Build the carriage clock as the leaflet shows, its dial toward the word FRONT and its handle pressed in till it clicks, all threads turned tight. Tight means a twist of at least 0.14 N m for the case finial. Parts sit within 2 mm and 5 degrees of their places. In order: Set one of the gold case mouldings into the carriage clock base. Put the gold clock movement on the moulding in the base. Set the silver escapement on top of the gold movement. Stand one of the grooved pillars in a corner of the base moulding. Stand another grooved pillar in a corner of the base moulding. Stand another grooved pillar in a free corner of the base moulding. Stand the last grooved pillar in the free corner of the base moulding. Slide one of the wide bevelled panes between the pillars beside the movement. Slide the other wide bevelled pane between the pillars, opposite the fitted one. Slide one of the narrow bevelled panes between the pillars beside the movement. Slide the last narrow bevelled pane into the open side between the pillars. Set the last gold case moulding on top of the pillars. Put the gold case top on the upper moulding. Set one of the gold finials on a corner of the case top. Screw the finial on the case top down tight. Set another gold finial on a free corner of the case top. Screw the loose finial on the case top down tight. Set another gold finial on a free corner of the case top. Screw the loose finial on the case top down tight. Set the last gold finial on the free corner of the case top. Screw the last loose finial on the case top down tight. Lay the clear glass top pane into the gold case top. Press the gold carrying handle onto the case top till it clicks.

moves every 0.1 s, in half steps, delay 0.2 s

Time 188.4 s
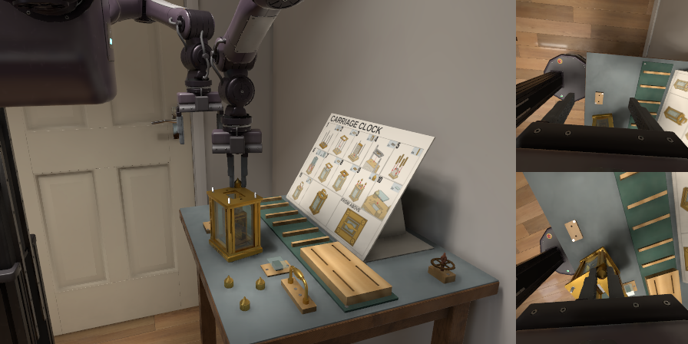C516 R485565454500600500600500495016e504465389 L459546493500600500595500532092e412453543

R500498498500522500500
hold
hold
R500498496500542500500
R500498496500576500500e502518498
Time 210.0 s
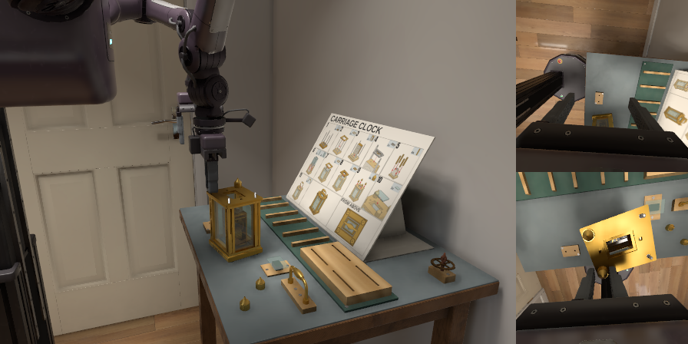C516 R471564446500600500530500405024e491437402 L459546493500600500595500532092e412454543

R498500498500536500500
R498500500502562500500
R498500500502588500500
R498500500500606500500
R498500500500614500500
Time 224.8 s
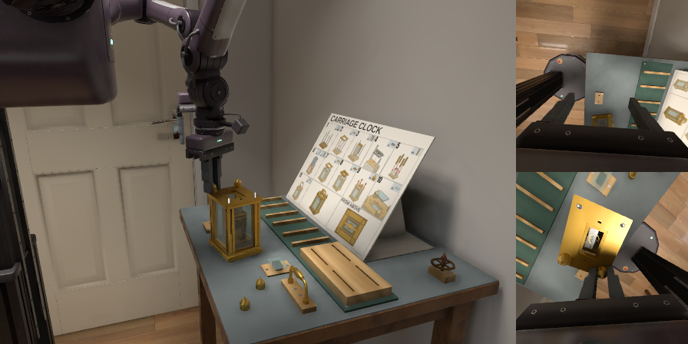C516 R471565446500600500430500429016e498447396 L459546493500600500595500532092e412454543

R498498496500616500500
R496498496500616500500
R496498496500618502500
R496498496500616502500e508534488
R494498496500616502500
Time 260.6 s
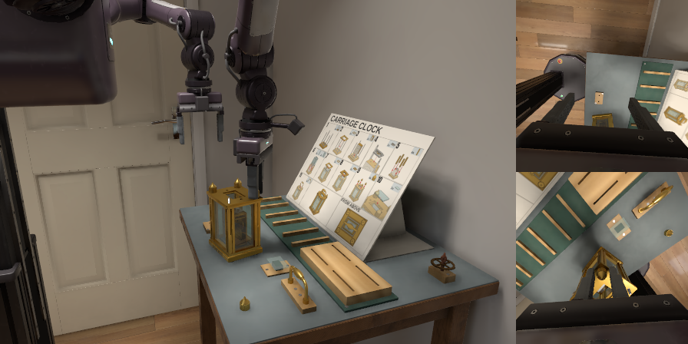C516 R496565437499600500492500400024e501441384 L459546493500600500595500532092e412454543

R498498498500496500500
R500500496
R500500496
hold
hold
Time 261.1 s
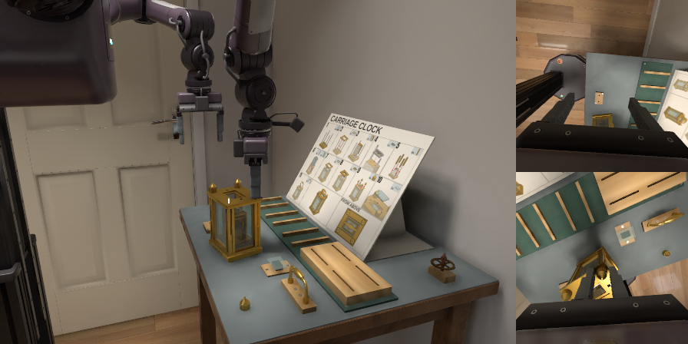C516 R496565437500600500503500400024e500440385 L459546493500600500595500532092e412454543

R498498498500506500476
R498498498500516500500
R498498498500538500500
R500500498500562500500
R500500496500588500500
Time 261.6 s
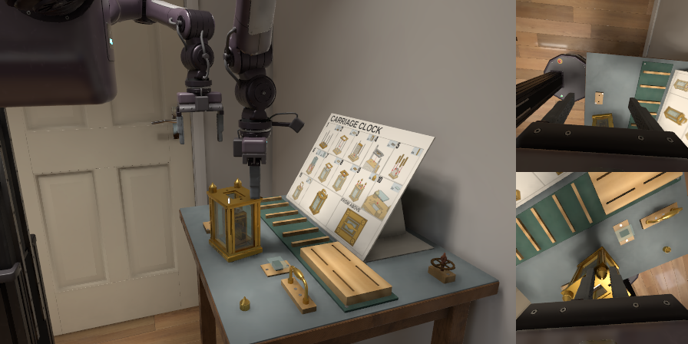C516 R495564437500600500482499402016e501441384 L459546493500600500595500532092e412454543

R500500498500606500500
R500500496500616500500
R498500496500618500500
R498500496500618500500
R498500496500616500500
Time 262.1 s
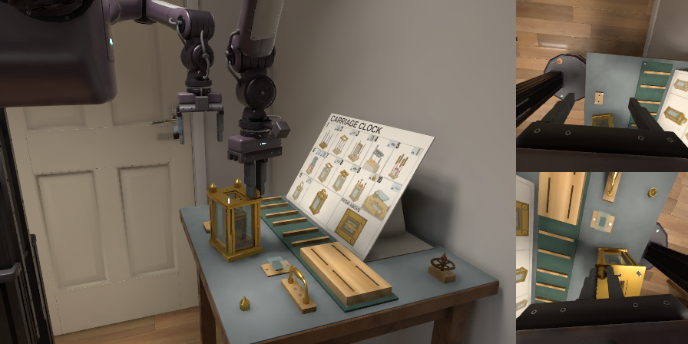C516 R495564437499600500411499455015e505450377 L459546493500600500595500532092e412454543

R498500496498616500500
R498500496498618500500e506528488
R498500496500618500500
R498500496500616500500
R498500496500616500500
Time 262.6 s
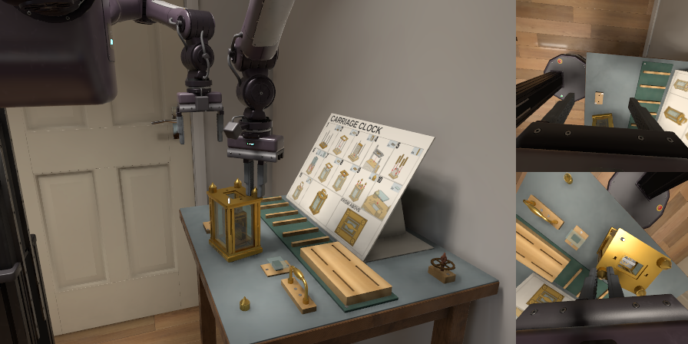C516 R496564437500600500420500560015e508459373 L459546493500600500595500532092e411454543

R498500496500618502500
R498500498500618502500e502528494
R498500498498616500500
R498500498498616500500e500514500
R498500498500618500500e500506502
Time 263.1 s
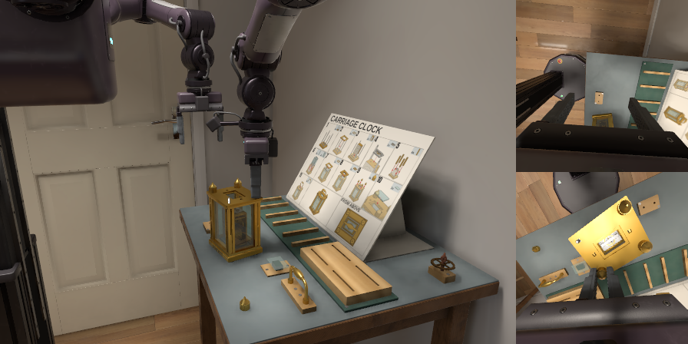C516 R496564437500600500518500598015e508468370 L459546493500600500595500532092e412453543

R498500498500618500500e500506500
R498500498500616502500e500500504
R498500498500616502500e500500504
R498500498500618500500e500498504
R498500498500618500500e500506502
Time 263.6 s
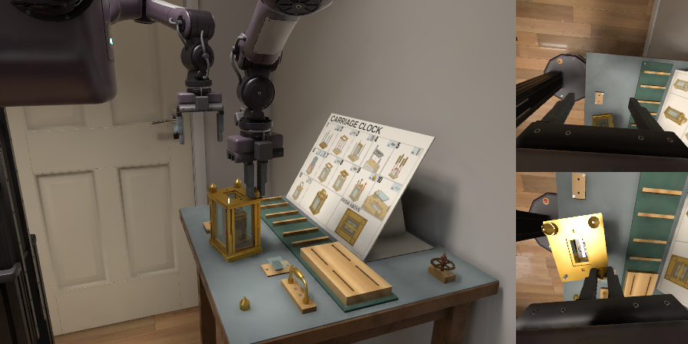C516 R496565437500600500596500528015e508468369 L459546493500600500595500532092e412453543

R498500498500618500500e500500504
R498500498500616502500e500502504
R498500498500608502500
R500500498500568500500
R500500498500526500500
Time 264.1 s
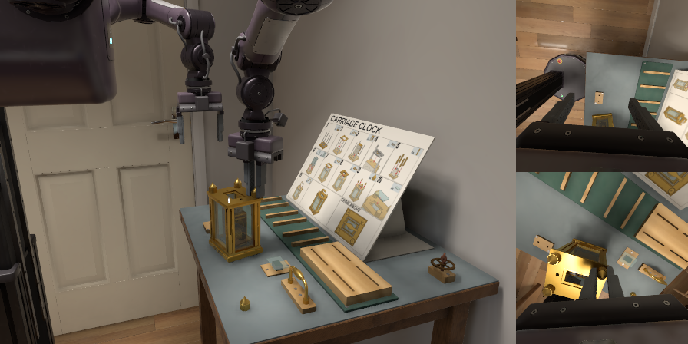C516 R495565437500600500570500428015e508470369 L459547493500600500595500532092e412454543

hold
hold
R500500498500492500510
R500500498500484500509
R500500498500464500500
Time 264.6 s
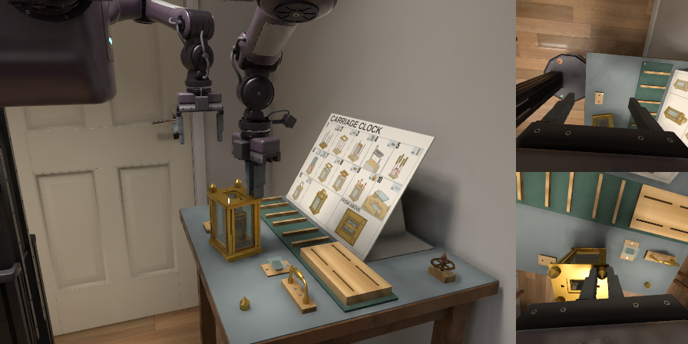C516 R495565437500600500564500423015e508471369 L459546493500600500595500532092e412454543

R500500498500438500500e500480506
R498500498500410500500
R496498498500392500500
R496498496500384500500e500472510
R498498498502384500500
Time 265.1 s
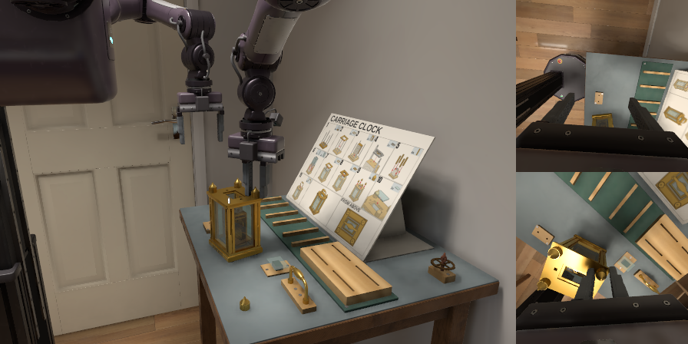C516 R496565437499600500597500477024e508466371 L459547493500600500595500532092e412453543

R498498498502384500500e496468516
R498498496502382500500
R498498496500382500500
R498500498500382498500e494468520
R500500498502384498500
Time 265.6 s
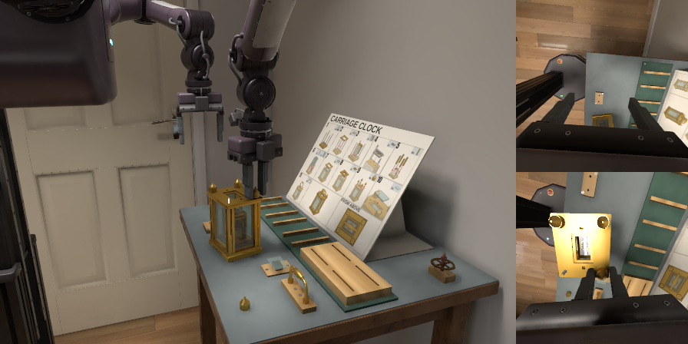C516 R495565437499600500564501577024e507457374 L459546493500600500595500532092e411454543

R498498498502384500500
R498498498500382500500e489466522
R500498496500382500500
R500498496502384500500e485464524
R498498498502384500500
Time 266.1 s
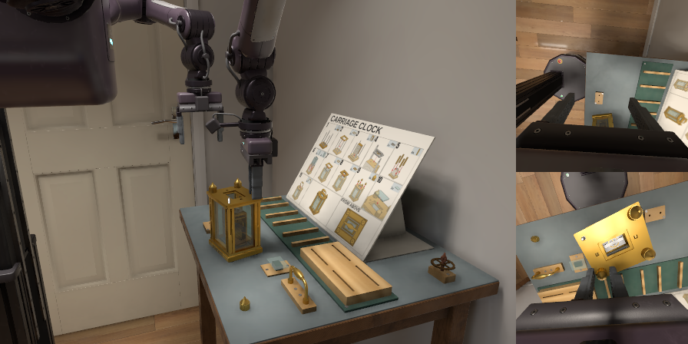C516 R496565437500600500459500591024e504448379 L459546493500600500595500532092e412454543

R498498498502382500500e494488512
R498500496500382500500e502506500
R498500496500384500500e500504504
R498498498502384500500e500500502
R498498498502382500500e502504498
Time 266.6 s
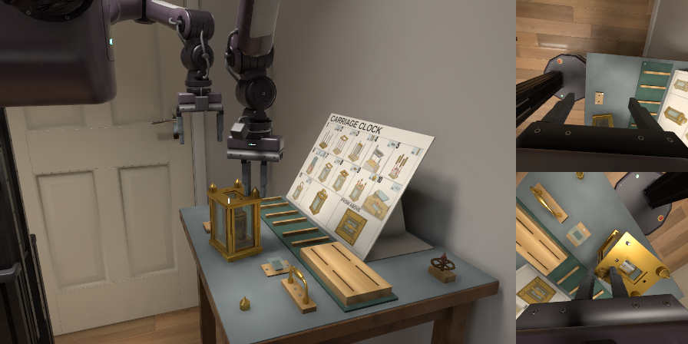C516 R495565437499600500400499504024e503444382 L459547493500600500595500532092e412454543

R498500498500382500500e500500502
R498500498500384500500e498498506
R500498498502384500500e500502500
R498498496502382500500e498498504
R498498496500390500500
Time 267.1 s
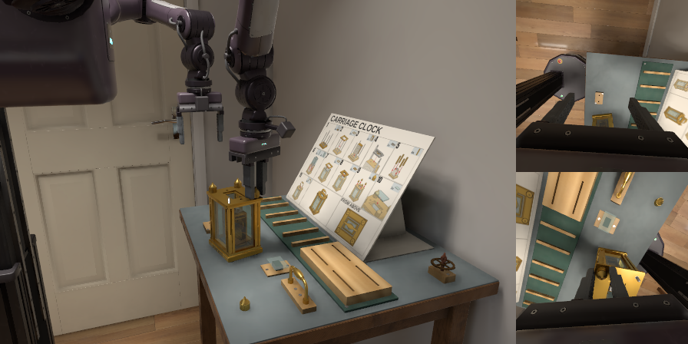C516 R496565437499600500451500413024e503444382 L459546493500600500595500532092e412454543

R498498498500432500500
R500498498502476500500
hold
hold
R498500498500506500476
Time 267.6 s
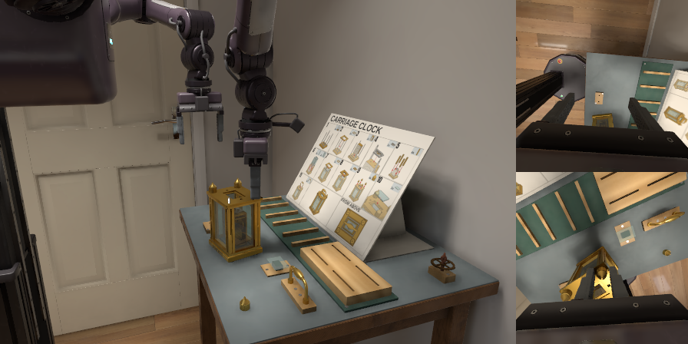C516 R495565437499600500503500400024e501441384 L459546493500600500595500532092e412454543

R498500498500516500500
R498498498500538500500
R498498498498562500500
R498500498498586500500
R498500498500606500500
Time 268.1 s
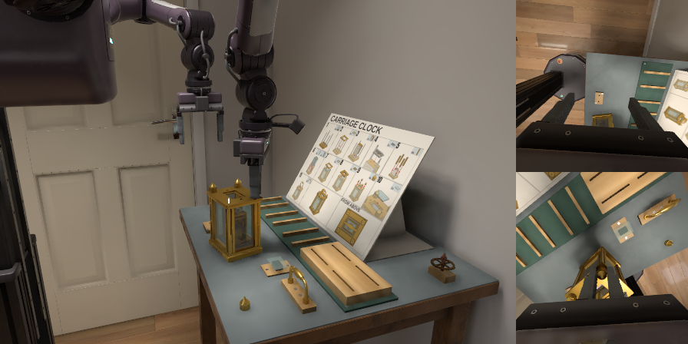C516 R495565437499600500474500403016e503444382 L459546493500600500595500532092e412454543

R498500498500616500500
R498500498500618500500
R498500498500618500500
R498500498500618500500
R498500498498618500500e506530490
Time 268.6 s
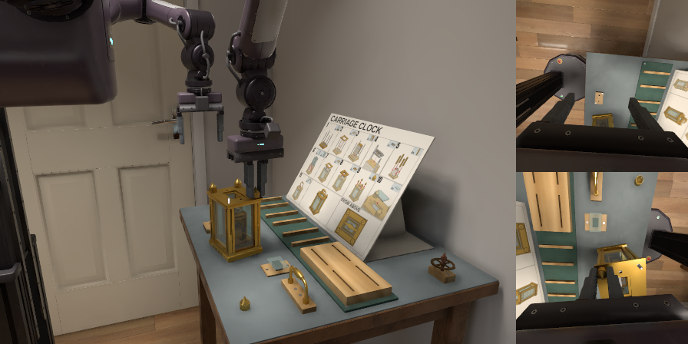C516 R495565437499600500401500487015e506453376 L459546493500600500595500532092e412454543

R498500498498618500500
R498500498500616500500
R498500498500616500500
R498500498500618500500
R498500498500618500500e502528490
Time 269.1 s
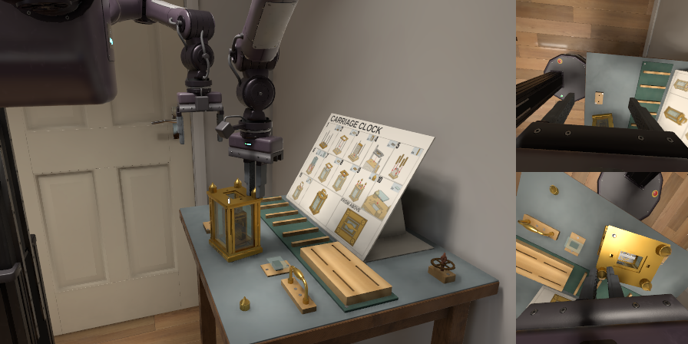C516 R496565437500600500444500583015e508462372 L459546493500600500595500532092e411454543

R498500498500618500500
R498500498500618500500
R498500498500616500500e500508500
R498500498500616502500e500500502
R498500498500618502500e500498504
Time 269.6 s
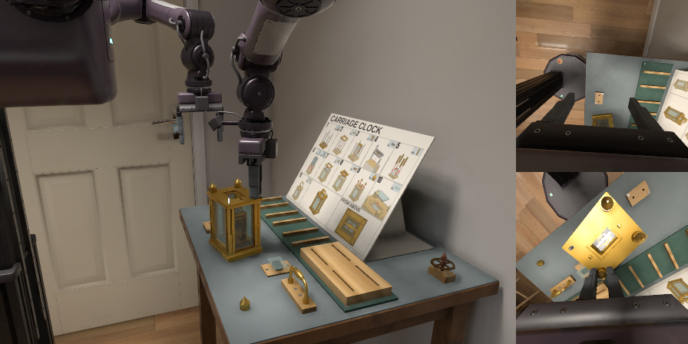C516 R496565437500600500549500587015e508469369 L459546493500600500595500532092e411454543

R498500498500618500500e500504502
R498500498500616500500e500498506
R498500498500618502500e500502504
R498500498500618502500e500504502
R498500498500618500500e500502506
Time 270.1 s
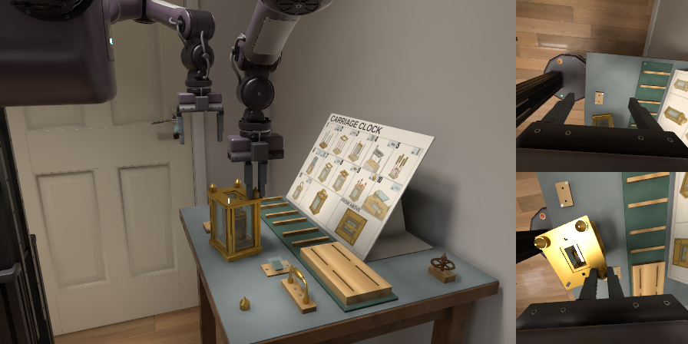C516 R496565437500600500600500505015e508468369 L459546493500600500595500532092e412453543

R498500498500618500500
R498500498500608502500e500518494
R498500498500568502500
hold
R498500498500504500500
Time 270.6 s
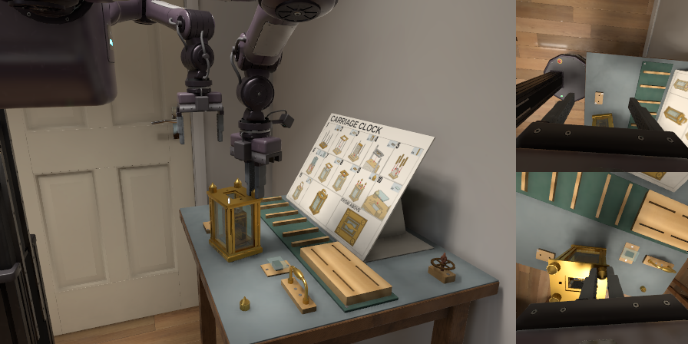C516 R495565437500600500562500421015e508471369 L459547493500600500595500532092e411454543

hold
hold
R498500498500494500510
R498500498500484500509
R498500498500462500500
R498500498500438500500
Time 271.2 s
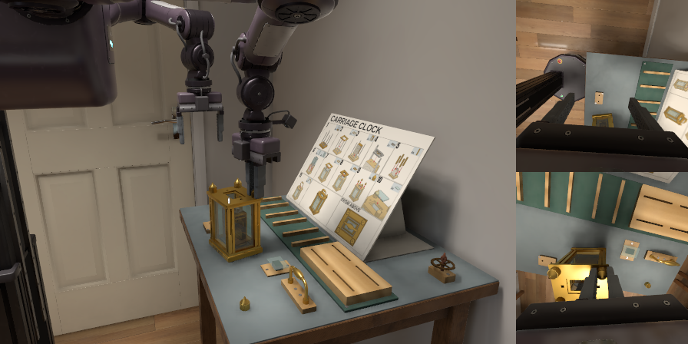C516 R495565437500600500564500423015e508471369 L459546493500600500595500532092e411454543

R498500498500412500500
R500498498500392500500e500472510 Le506500500
R498498496500386500500
R500498496502384500500
R498500496502382500500e498470510
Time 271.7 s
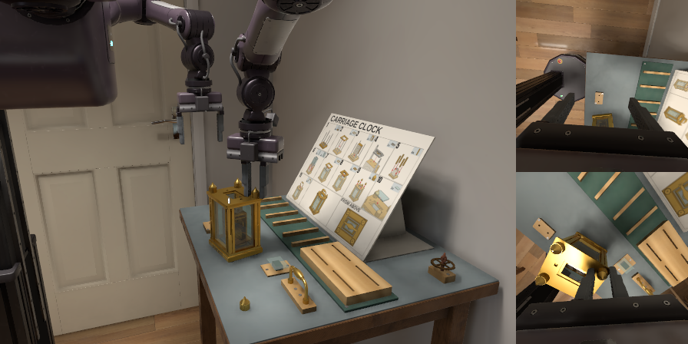C516 R496565437500600500600500497024e508465371 L459546493500600500595500532092e411454544

R498498498502382500500
R498498498500382498500
R498498498500382498500e494464520
R498498498502382500500 Le504490498
R498498498502382500500
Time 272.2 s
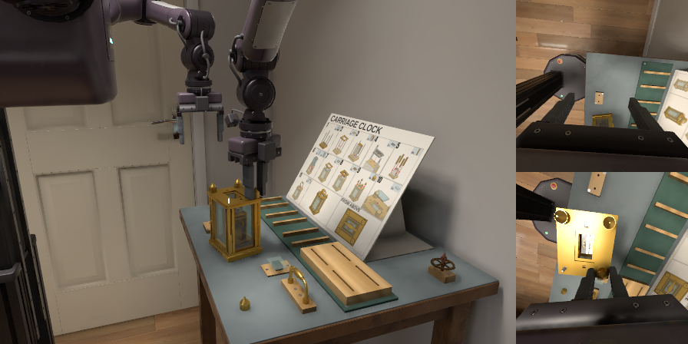C516 R495565437500600500556500583024e507456375 L459546493500600500595500532092e411455544

R500498496500382500500
R500498496500384500500e487466526
R500498498502384500500
R498500498502382500500
R498500496500382500500e492482516
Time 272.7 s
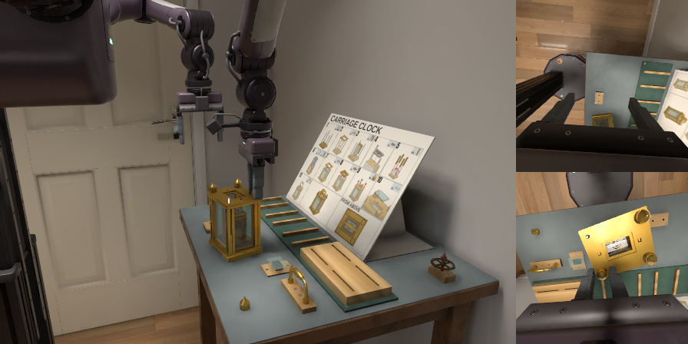C516 R496565437499600500450500587024e504447380 L459546493500600500595500532092e412453543

R498498496500382500500e496492508
R498498498502382500500e500498500
R498500496502384500500e502506498
R498500496500384500500e500500504
R498498498500382500500e498500506
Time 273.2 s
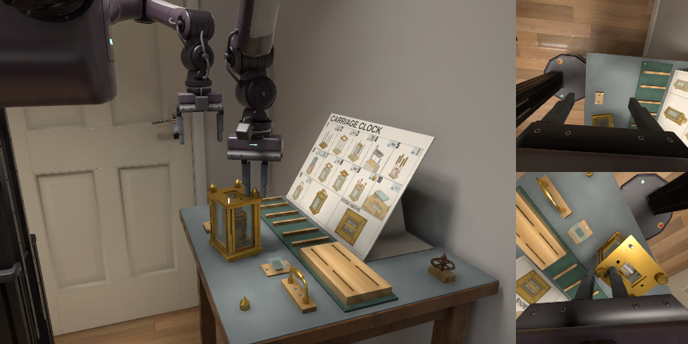C516 R496565437499600500400499493024e503444382 L459546493500600500595500532092e412453543

R500498500502382500500e500504502
R498500498502382500500e498496504
R498498496502382500500
R498498496500390500500
R500498498500432498500
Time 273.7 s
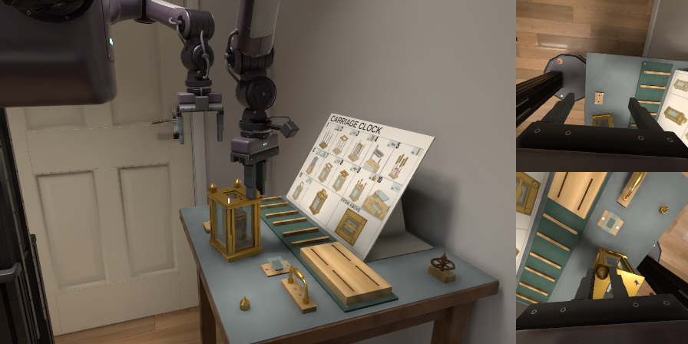C516 R495565437499600500462500407024e502442383 L459546493500600500595500532092e412453543

hold
R498500498500496500500
hold
hold
R498498498502508500476
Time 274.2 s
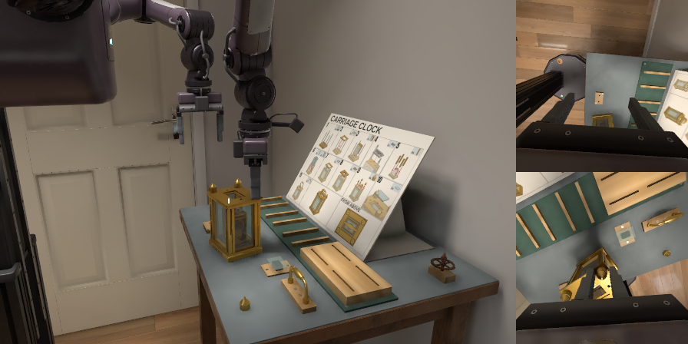C516 R496565437500600500503500400024e500440386 L459546493500600500595500532092e412453543

R498498498502516500500
R498498498500536500500
R498498498500560500500
R500500496500584500500
R500500496500600500500
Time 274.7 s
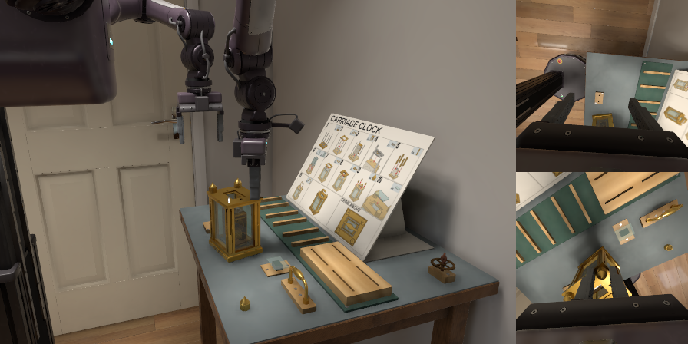C516 R495565437500600500476500403016e502442384 L459546493500600500595500532092e412453543

R500500496500606500500
R500500496500606500500
R500500496500606500500
R498500496500608502500
R498500496500608502500e506528490
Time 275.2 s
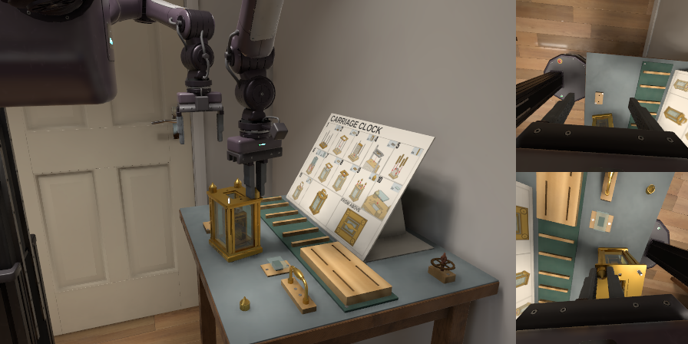C516 R495565437500600500406500466016e506451377 L459546493500600500595500532092e412453543

R498500496498606500500
R498500496498606500500
R498500496500606500500
R498500496500608500500
R498500496500608500500
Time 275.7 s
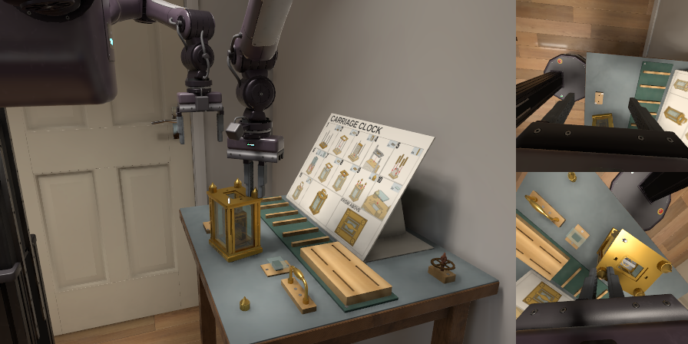C516 R496565437500600500416500554016e507459373 L459546493500600500595500532092e412453543

R498500496500606500500e502524492
R498500496500606502500
R496500498500606502500
R498500498500608500500
R498500498500608500500e500518498
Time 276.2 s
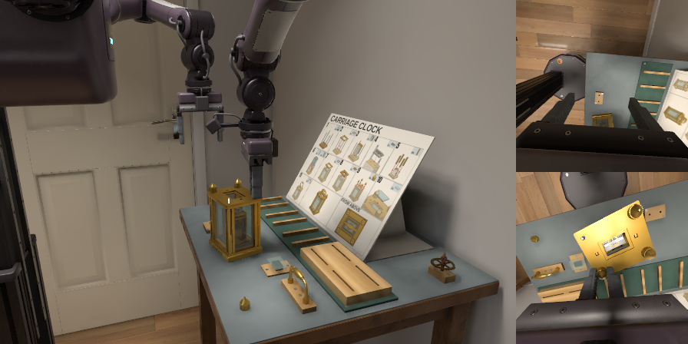C516 R496565437499600500501500600016e508467370 L459546493500600500595500532092e412453543

R498500498500608500500e500500504
R498498498500606500500
R498498498500608500500e500500504
R498500498500608502500e500500504
R498500498500600502500e500500504
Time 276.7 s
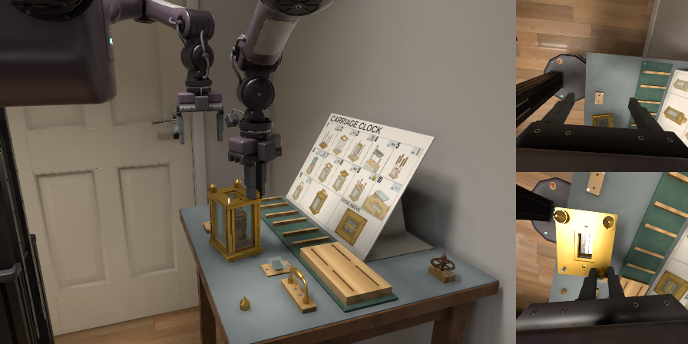C516 R496565437500600500585500552017e508469369 L459546493500600500595500532092e412453543

R498500498500564500500
hold
hold
hold
R498498498500546500500e500502502
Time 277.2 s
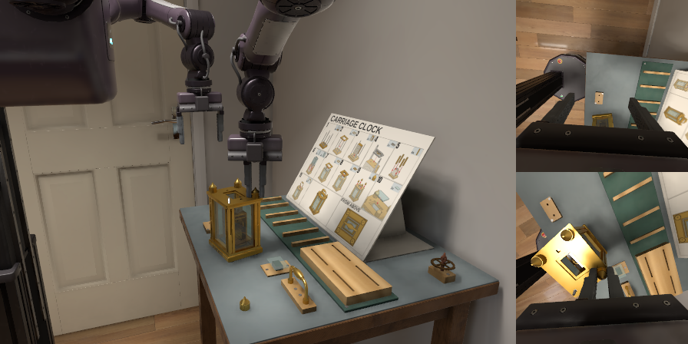C516 R495565437500600500600500497016e508469369 L459546493500600500595500532092e412453543

R498498498500590500500e500498506
R498498498500606500500
R498498498500600500500e500512494
R498500496500562502500
hold
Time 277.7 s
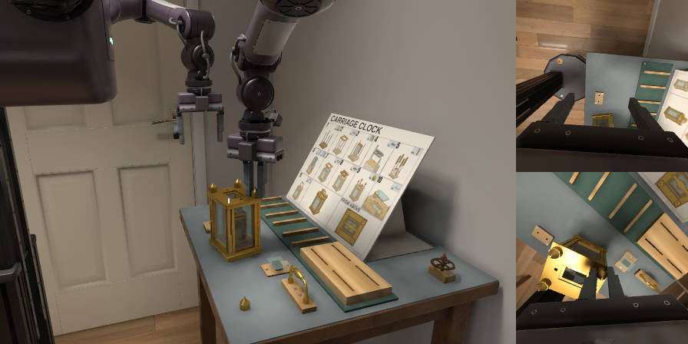C516 R496565437500600500579500439016e508470369 L459547493500600500595500532092e412453543

R498500496500506500500
hold
hold
R498500498500500500515
hold
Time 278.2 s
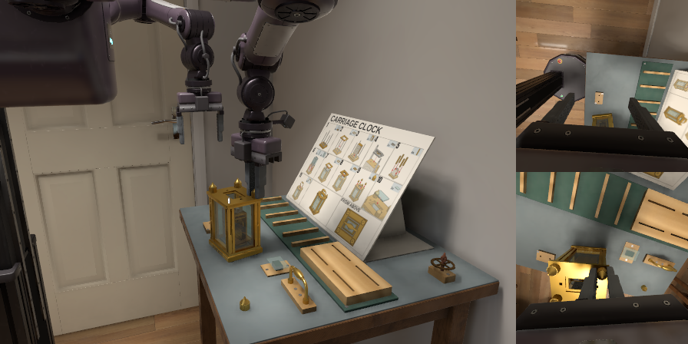C516 R496565437500600500567500426016e508471369 L459546493500600500595500532092e412453543

hold
hold
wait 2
R498496496
R498482496e502480504
R500466496500498500500e502458502
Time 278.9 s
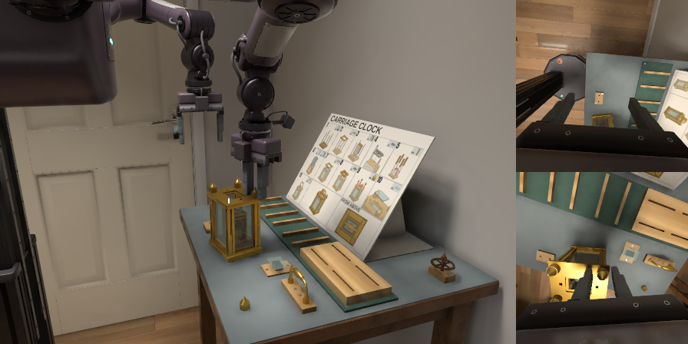C516 R495565437500600500567500426031e508471369 L459546493500600500595500532092e412453543

R498456490500484500500e500448496
R496454482500468500500e498440488
R495472464500448500500e497454478
R495490448500430500500e497472464
R495504446500424500500e497480462
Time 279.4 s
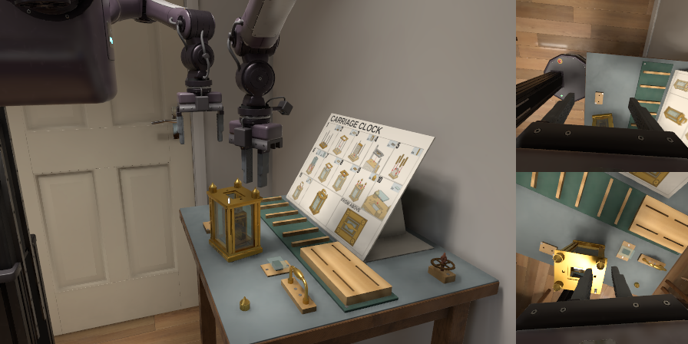C516 R495556434500600500579500438031e508457366 L459547493500600500595500532092e412453543

R495512448500422500500e497488466
R493514454500422500500e499502464
R493516458500422500500e499504466
R495518460500422500500e497496474
R497516460500422500500
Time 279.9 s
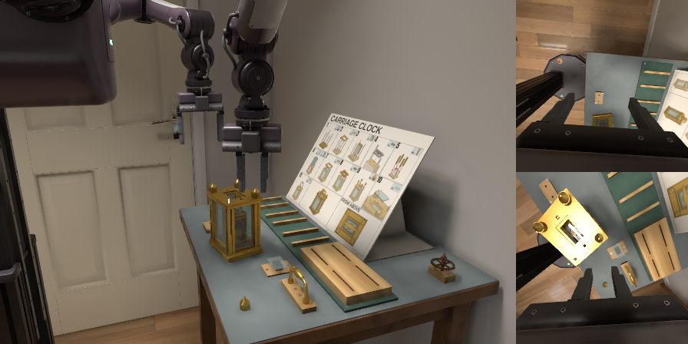C516 R494558421500600500600500506031e507455356 L459546493500600500595500532092e412453543

R495516462500422500500
R495518462500422500500
R495518464500422500500
R495518466502422500500e495514470
R495520464502422500500e495522466
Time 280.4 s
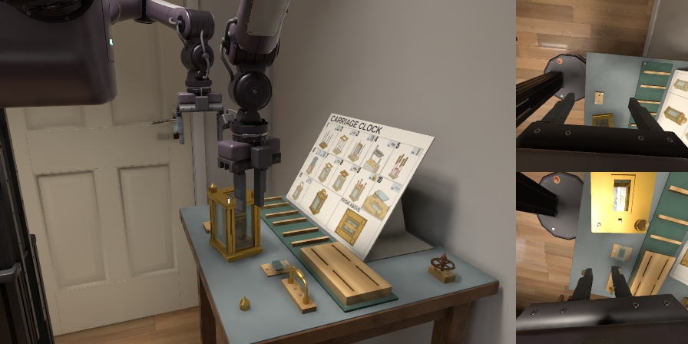C516 R493563411500600500569500572031e506454349 L459546493500600500595500532092e412453543

R495520464500422500500e495530464
R497522464500422498500e493530464
R497524464500422498500e491534464
R495524466500422500500e489528464
R495526466500422500500e489526468
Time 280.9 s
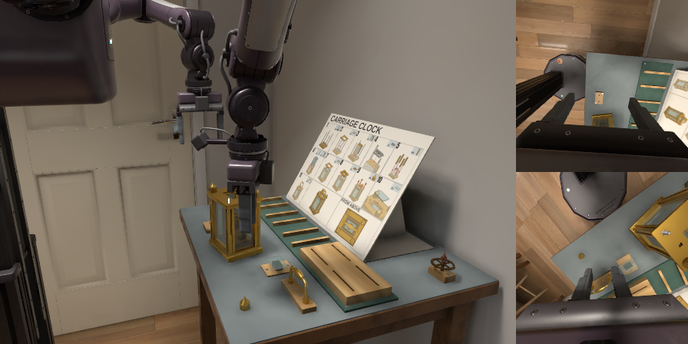C516 R492569401500600500502500600031e504461339 L459547493500600500595500532092e412453543

R495528464500420500500e487526466
R495530464500422500500e485530462
R495538464500422500500e483534468
R497544468502426500500e483532472
R497546476502442500500e488528484
